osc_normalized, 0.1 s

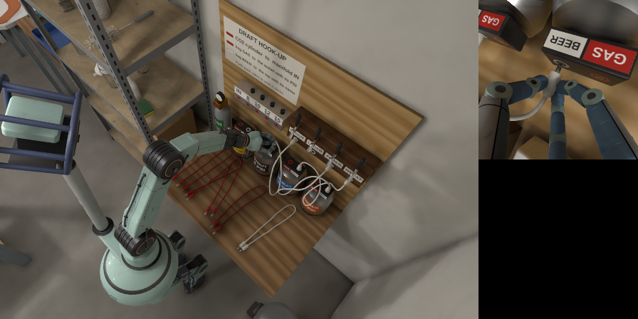R 662 -106 262, 74 -43 -52, 52 86 3, 6, tips 0 -23 146, 4 2 147, -5 2 148. Base. Camera 4 -505 1444, 36 33 -87, 68 -74 0

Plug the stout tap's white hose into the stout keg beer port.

[0.000, 0.000, -0.004, 0.000, 0.000, 0.000, 0.44, 0.000, 0.000, 0.000, 0.000, 0.000, 0.000, 0.000, 0.000, 0.000, 0.000, 0.000, 0.000]
